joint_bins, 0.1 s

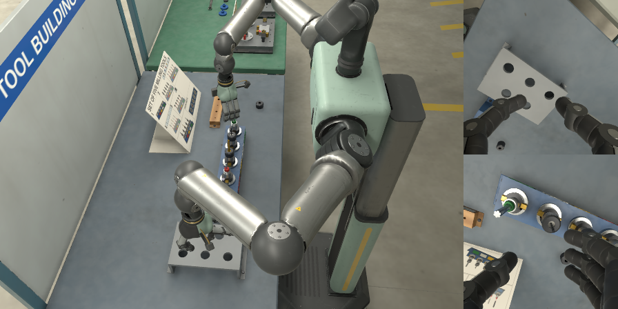R joints 112 54 -121 124 -71 3 41, 433 -271 262, 1 1 -100, -44 90 1, 52, tips 0 -36 145, 23 34 146, 0 34 147, -23 34 147. L joints 121 63 -121 118 -80 10 -7, 453 349 316, 1 0 -100, 85 52 1, 32, tips 0 26 145, 23 -103 129, 0 -24 146, -23 -102 129. Torso joints 895. Base. Camera 259 891 1346, 9 -65 -75, -99 -9 -5

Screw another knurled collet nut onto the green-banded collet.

129 141 124 125 126 126 99 104 128 128 128 128 128 128 128 128 128 128 128 128 128 128 128 128 128 128 128 65 128 128 128 128 128 128 128 128 128 128 128 128 128 128 128 128
